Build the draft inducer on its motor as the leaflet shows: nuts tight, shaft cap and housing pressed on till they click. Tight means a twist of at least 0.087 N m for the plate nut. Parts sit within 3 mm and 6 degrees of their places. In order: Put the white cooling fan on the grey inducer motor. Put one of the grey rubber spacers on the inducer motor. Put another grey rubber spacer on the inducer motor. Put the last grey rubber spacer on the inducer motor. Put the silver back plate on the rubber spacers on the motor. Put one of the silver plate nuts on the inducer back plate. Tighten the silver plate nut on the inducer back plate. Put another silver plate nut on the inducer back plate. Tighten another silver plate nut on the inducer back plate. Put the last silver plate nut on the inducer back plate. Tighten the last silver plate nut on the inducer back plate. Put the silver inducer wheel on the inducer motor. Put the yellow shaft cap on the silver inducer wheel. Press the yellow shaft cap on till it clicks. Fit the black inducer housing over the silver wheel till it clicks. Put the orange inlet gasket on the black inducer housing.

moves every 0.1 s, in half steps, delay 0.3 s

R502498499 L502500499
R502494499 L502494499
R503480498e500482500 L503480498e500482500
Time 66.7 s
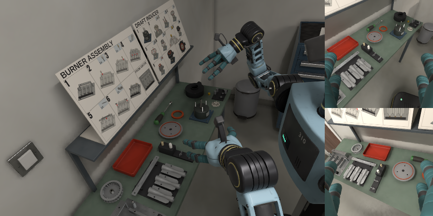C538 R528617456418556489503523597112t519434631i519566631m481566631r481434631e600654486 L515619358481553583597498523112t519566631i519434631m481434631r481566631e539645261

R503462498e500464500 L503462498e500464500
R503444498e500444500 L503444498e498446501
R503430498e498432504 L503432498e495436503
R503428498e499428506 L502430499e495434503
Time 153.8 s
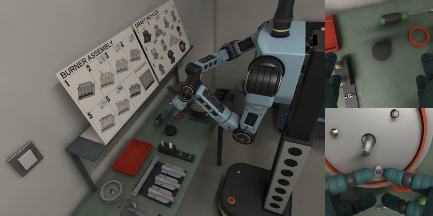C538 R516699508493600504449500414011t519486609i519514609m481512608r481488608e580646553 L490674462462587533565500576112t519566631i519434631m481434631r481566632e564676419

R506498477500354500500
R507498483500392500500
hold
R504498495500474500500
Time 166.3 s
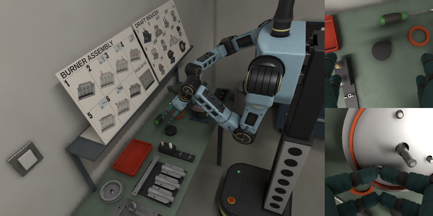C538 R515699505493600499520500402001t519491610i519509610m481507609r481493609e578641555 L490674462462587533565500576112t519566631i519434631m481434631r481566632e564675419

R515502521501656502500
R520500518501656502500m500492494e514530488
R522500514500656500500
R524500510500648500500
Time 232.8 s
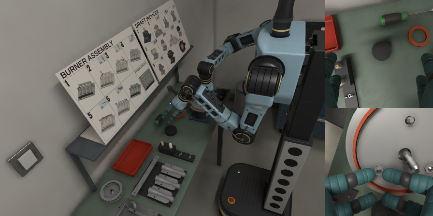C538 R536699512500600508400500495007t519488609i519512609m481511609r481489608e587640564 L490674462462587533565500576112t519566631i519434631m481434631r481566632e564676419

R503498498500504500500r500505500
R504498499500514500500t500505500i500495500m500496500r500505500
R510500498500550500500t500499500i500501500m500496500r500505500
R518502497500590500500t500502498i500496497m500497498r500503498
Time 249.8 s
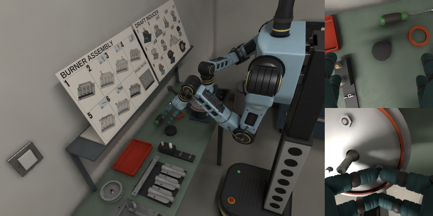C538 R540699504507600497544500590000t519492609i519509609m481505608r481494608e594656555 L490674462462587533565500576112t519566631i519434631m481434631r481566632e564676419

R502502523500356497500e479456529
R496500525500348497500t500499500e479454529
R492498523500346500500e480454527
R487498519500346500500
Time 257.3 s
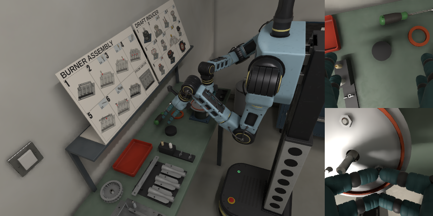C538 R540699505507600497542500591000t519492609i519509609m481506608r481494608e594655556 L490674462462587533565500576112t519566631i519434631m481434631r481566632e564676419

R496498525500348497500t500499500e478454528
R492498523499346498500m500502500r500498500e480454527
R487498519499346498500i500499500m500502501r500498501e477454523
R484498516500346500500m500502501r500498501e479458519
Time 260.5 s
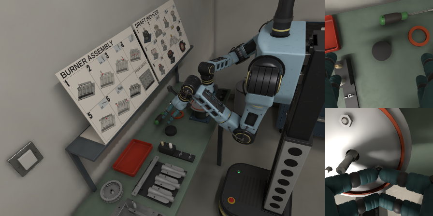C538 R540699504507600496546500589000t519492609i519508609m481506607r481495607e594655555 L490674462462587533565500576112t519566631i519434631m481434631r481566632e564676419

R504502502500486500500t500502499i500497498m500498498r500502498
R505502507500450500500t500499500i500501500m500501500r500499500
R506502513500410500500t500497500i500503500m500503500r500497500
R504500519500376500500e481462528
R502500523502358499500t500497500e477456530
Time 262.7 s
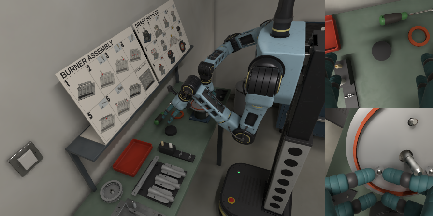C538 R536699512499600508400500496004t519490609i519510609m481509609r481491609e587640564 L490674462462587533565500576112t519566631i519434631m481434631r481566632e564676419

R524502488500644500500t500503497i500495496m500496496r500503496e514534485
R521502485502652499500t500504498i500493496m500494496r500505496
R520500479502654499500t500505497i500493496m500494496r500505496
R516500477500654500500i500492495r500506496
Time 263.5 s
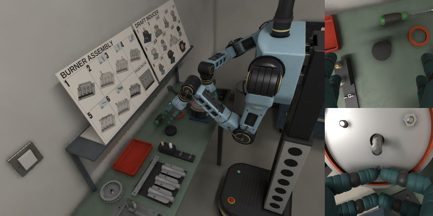C538 R540699508507600502468500595001t519492609i519509609m481505608r481494608e592650559 L490674462462587533565500576112t519566631i519434631m481434631r481566632e564676419

hold
R502502496500526500500i500489492r500509494
R503502498t500508494i500488491m500491493r500509493
hold
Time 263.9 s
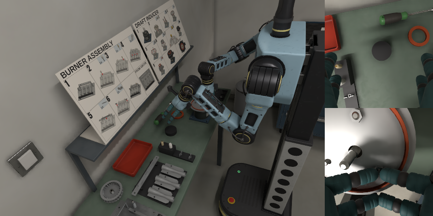C538 R540699505507600497540500592001t519492609i519509609m481505608r481494608e594655556 L490674462462587533565500576112t519566631i519434631m481434631r481566632e564676419

hold
R504500499500496500500t500506496i500490494m500493495r500507495
R506500501500486500500t500502499i500497498m500497498r500503498
R506500508500450500500t500499500i500501500m500501500r500499500
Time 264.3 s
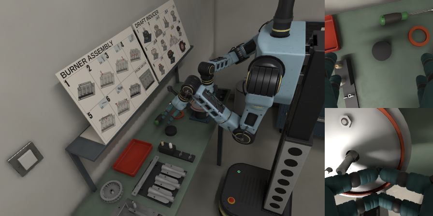C538 R540699504507600497546500589001t519492609i519509609m481505608r481494608e594655555 L490674462462587533565500576112t519566631i519434631m481434631r481566632e564676419

R506502513500410500500t500497500i500504500m500503500r500497500
R504500519500374500500
R500500524502356499500t500497500e480458527
R496498525502350499500t500499500i500501500m500503500r500498500e478454528
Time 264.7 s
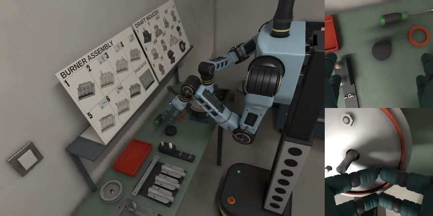C538 R540699505507600498534500594001t519491609i519509609m481506609r481493608e594654557 L490674462462587533565500576112t519566631i519434631m481434631r481566632e564676419

R492498523500348497500m500503500r500498500e478454525
R487498519499346498500i500499500r500498501e479456522
R484498516499346498500m500502501r500498501e481458518
R481498511500344500500e481460515
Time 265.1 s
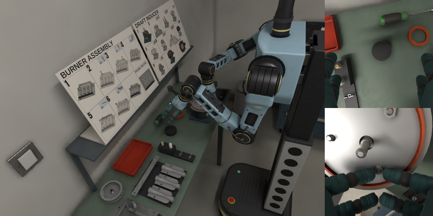C538 R540699509506600504460499592008t519488609i519512609m481509608r481491608e590647561 L490674462462587533565500576112t519566631i519434631m481434631r481566632e564676419

R479498508500352500500e482464513
R483500504500392500500e486474508
R491500501500438500500
hold
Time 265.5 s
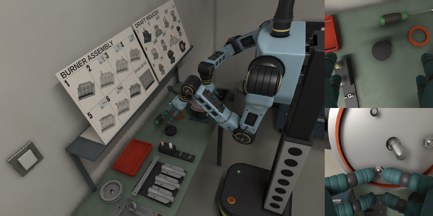C538 R537699511502600507405500532007t519488609i519511609m481511609r481489609e588641563 L490674462462587533565500576112t519566631i519434631m481434631r481566632e564676419

R502498499500492500500
R502498499
hold
Rt500505500i500495500m500495500r500505500
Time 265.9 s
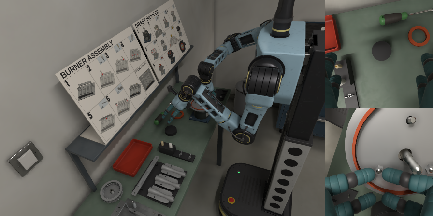C538 R536699512499600508400500495007t519488609i519511609m481511609r481489609e587639564 L490674462462587533565500576112t519566631i519434631m481434631r481566632e564676419

R502500499
Rt500505500i500495500m500495500r500505500
R502502499t500500499i500499500m500499500r500501500
Rt500504497i500494495m500495496r500505496
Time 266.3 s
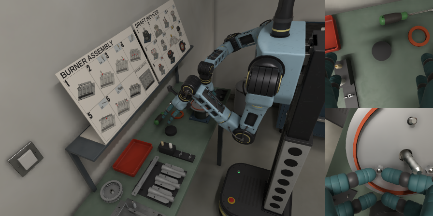C538 R535699512499600508400500495001t519492609i519509609m481508609r481491609e587639564 L490674462462587533565500576112t519566631i519434631m481434631r481566632e564676419

Rt500508493i500488489m500489490r500510490
Rt500511491i500484486m500485486r500514486
Rm500487488r500513488
R503502498500504500500
R509502499500536500500
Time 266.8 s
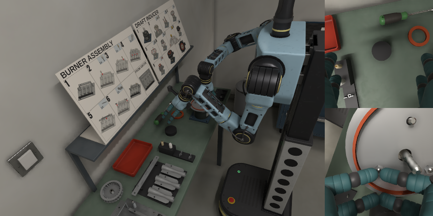C538 R535699512499600508400500495001t519492609i519509609m481505607r481494607e587639564 L490674462462587533565500576112t519566631i519434631m481434631r481566632e564676419

R515502497500574500500
R518502495502606499500
R521502492502622499500
R521502488502628499500
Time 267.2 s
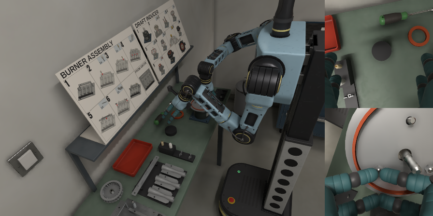C538 R536699512500600507400500503001t519492609i519509609m481505607r481495606e587640564 L490674462462587533565500576112t519566631i519434631m481434631r481566632e564676419

R520502486500628500500e514530485
R516502484500616500500
R511502485500600500500
R510502486502588499500
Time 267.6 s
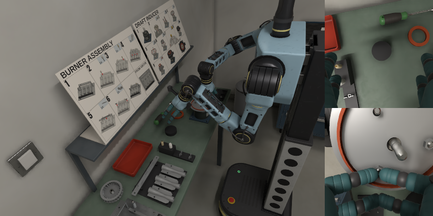C538 R539699511505600506421500562000t519492609i519508609m481505607r481495606e590645562 L490674462462587533565500576112t519566631i519434631m481434631r481566632e564676419

R507502485502582499500
R505502487502580499500
R505502487500578500500
R502502486500578500500
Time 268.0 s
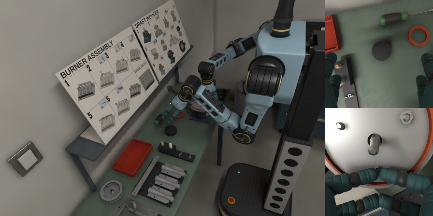C538 R540699508507600503465500594000t519492609i519508609m481505607r481495606e591649560 L490674462462587533565500576112t519566631i519434631m481434631r481566632e564676419

R502502486500578500500e508518487
R500502486500578500500
R500502486500576500500
R500502490500558500500
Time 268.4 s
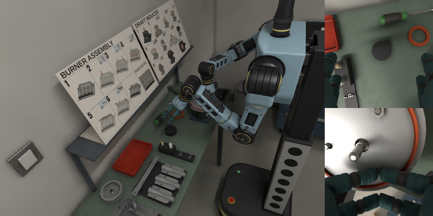C538 R541699506507600500506500600000t519492609i519508609m481505607r481495606e593653557 L490674462462587533565500576112t519566631i519434631m481434631r481566632e564676419

hold
hold
hold
hold
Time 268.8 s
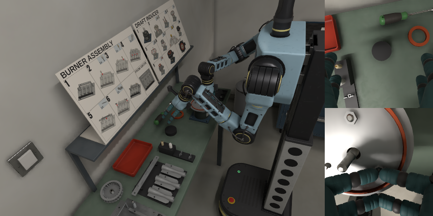C538 R540699505507600497542500591000t519492609i519508609m481505607r481495606e594655556 L490674462462587533565500576112t519566631i519434631m481434631r481566632e564676419

hold
R503500498t500506495i500490493m500493494r500507495
R504500499500496500500t500501500i500499500m500499500r500501500
R504500502500480500500t500498500i500502500m500502500r500498500
R505500504500462500500t500496500i500504500m500504500r500496500
R505500507500448500500t500494500i500506500m500506500r500495500
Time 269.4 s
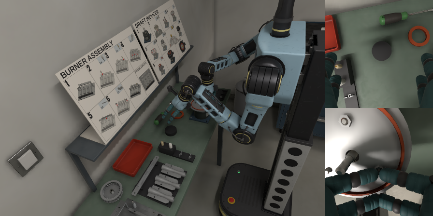C538 R540699504507600497545500589000t519492609i519508609m481505607r481495607e594655555 L490674462462587533565500576112t519566631i519434631m481434631r481566632e564676419

R504498509500444500500m500506500r500495500
R503498508500456500500i500503500m500505501r500495501
Rr500497501
hold
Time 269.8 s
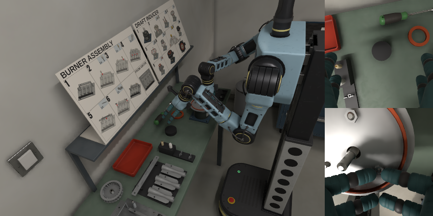C538 R541699505507600498527500596009t519487609i519512609m481510608r481490607e593654557 L490674462462587533565500576112t519566631i519434631m481434631r481566632e564676419

Rm500501501r500499501
hold
hold
R500500500500496500500t500501499i500498499m500498499r500501499
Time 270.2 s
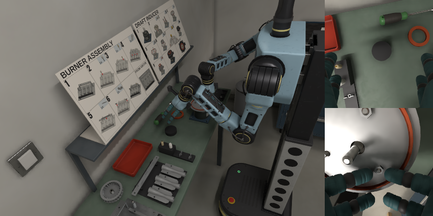C538 R541699506507600499512500599012t519486609i519514609m481513608r481487608e593653557 L490674462462587533565500576112t519566631i519434631m481434631r481566632e564676419

R501500502500488500500t500504497i500493496m500493496r500506496
R502500506500458500500t500502499i500497498m500497498r500503499
R501500512500426500500t500505498i500493496m500493496r500507496e487474516
R499498516500396500500t500500501i500500501m500500501r500500501
R495498518502380499500t500503499i500495498m500495498r500504498
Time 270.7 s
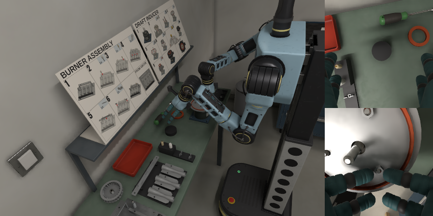C538 R541699506507600500506500600006t519488607i519510607m481510607r481490607e593652558 L490674462462587533565500576112t519566631i519434631m481434631r481566632e564676419

R491498519502374499500t500498502i500503503m500504503r500496503
R490500517502372499500t500499502r500497503
R486500515500370500500
R484500511499370498500
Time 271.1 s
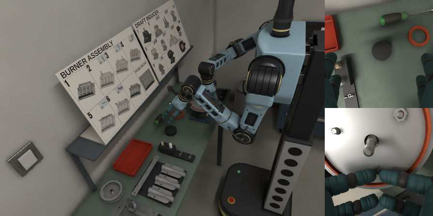C538 R540699509506600504449499586001t519490607i519507606m481507606r481492606e590647561 L490674462462587533565500576112t519566631i519434631m481434631r481566632e564676419

R481498508499370498500i500502501e482464513
R481498504500376500500e481464511
R487498502500410500500
R493498500500448500500
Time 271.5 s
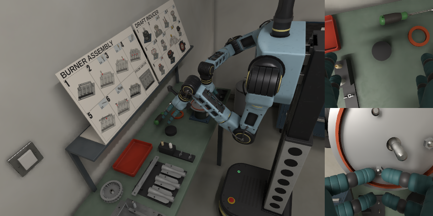C538 R537700511503600508406500533006t519489609i519511609m481511609r481489609e588642563 L490674462462587533565500576112t519566631i519434631m481434631r481566632e564676419

hold
hold
hold
hold
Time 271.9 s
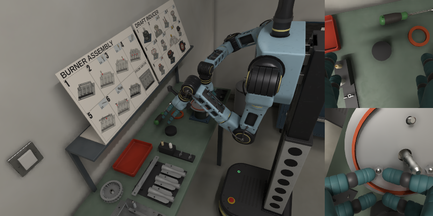C538 R535699512500600508400500494007t519489609i519512609m481511609r481489609e586639564 L490674462462587533565500576112t519566631i519434631m481434631r481566632e564676419

Rt500505500i500495500m500495500r500505500
R503500498
Rt500505500r500505500
Rt500499500i500495500m500495500r500504500
Rt500504497i500494496m500495497r500505496
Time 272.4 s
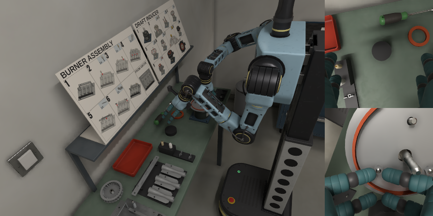C538 R535699512500600508400500493001t519492609i519509609m481509609r481492609e586639564 L490674462462587533565500576112t519566631i519434631m481434631r481566632e564676419

Rt500507493i500488490m500490491r500510490
Rt500511490i500485485m500486486r500515485
Rr500514487
Rt500512491i500484486m500487489
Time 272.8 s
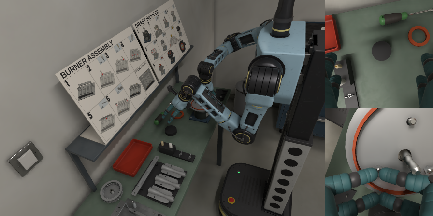C538 R535699512499600508400500494000t519492609i519508609m481505608r481495608e587639564 L490674462462587533565500576112t519566631i519434631m481434631r481566632e564676419

Rr500513489
R503502498500504500500
R506502498500530500500
R512502496500560500500
R517502496500586500500
R518502495503598500500
R519502492502602499500
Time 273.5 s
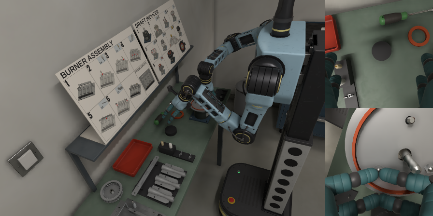C538 R536699512500600507400500505000t519492609i519508609m481505607r481495607e587640564 L490674462462587533565500576112t519566631i519434631m481434631r481566632e564676419

R518502490502604499500
R515502487500604500500e509524489
R514502485500604500500
R511502485500604500500
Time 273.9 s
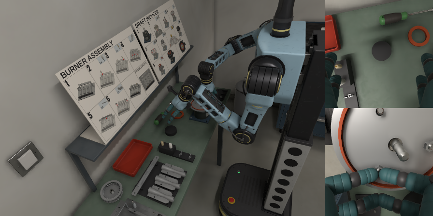C538 R538699511504600506417500555000t519492609i519508609m481505607r481495607e589644562 L490674462462587533565500576112t519566631i519434631m481434631r481566632e564676419

R510502483502600499500
R508502487502574499500
hold
hold
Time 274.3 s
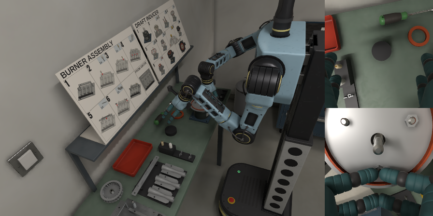C538 R540699509507600503458500591000t519492609i519508609m481505607r481495607e591648561 L490674462462587533565500576112t519566631i519434631m481434631r481566632e564676419

hold
hold
hold
Rt500506496i500491493m500493495r500507495
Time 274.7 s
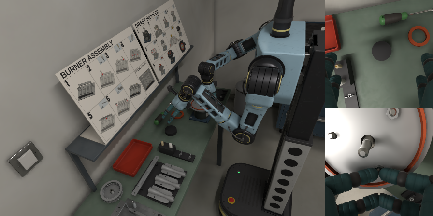C538 R541699508507600502476500597000t519492609i519508609m481505607r481495607e591649560 L490674462462587533565500576112t519566631i519434631m481434631r481566632e564676419

R502500499500496500500t500500501i500500501m500499500r500499500
R501500502500480500500t500498500i500502500m500502500r500498500
R501500504500462500500t500495500i500505500m500504500r500496500
R499500508500448500500t500493500i500507500m500506500r500494500
R499500508500444500500t500495500i500506500m500506501
R497498507500458500500t500498500i500502500r500495501
